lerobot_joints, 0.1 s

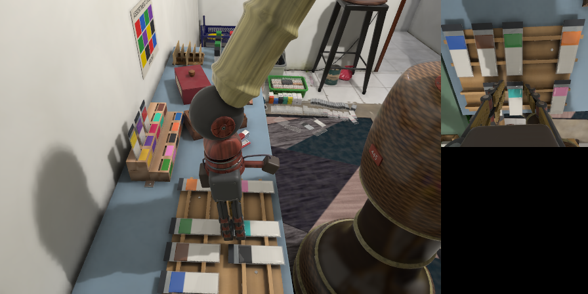R joints -18 39 30 81 4 37 16, 578 187 42, -13 0 -99, -3 -100 0, 48. Torso joints 258. Camera 611 536 553, -1 -76 -65, -100 1 0
{"j1.pos": -17.6, "j2.pos": 38.6, "j3.pos": 30.0, "j4.pos": 81.2, "j5.pos": 4.1, "j6.pos": 36.9, "j7.pos": 16.0, "grip.pos": 36, "t1.pos": 258.1}

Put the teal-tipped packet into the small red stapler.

{"j1.pos": -17.5, "j2.pos": 39.7, "j3.pos": 30.2, "j4.pos": 80.6, "j5.pos": 4.2, "j6.pos": 36.2, "j7.pos": 16.4, "grip.pos": 36, "t1.pos": 258.1}
